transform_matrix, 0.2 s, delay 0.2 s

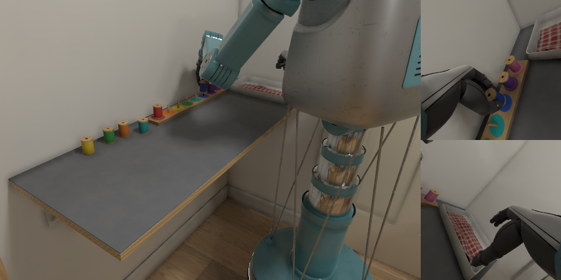R 381 -63 136, 46 -22 -86, 78 -36 51, 90, tips 16 -5 125, 21 99 125, 4 100 125. L 573 181 66, 4 0 -100, -99 13 -4, 26, tips 16 -25 124, 21 -66 125, 4 -67 125. Base. Camera -520 757 461, 77 -43 -47, -48 -88 3
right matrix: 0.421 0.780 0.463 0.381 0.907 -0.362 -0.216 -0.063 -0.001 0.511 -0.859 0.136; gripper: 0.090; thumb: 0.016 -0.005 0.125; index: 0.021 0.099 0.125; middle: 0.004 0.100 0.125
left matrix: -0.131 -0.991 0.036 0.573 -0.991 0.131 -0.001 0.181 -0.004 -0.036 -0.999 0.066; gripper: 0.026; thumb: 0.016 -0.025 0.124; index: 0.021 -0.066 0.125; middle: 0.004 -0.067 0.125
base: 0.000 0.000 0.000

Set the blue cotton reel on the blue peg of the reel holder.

right gripper: 0.091; thumb: 0.015 -0.006 0.125; index: 0.021 0.100 0.126
left matrix: -0.131 -0.991 0.037 0.573 -0.991 0.131 -0.001 0.181 -0.004 -0.037 -0.999 0.051; gripper: 0.011; thumb: 0.016 -0.034 0.122; index: 0.021 -0.061 0.124; middle: 0.004 -0.064 0.124
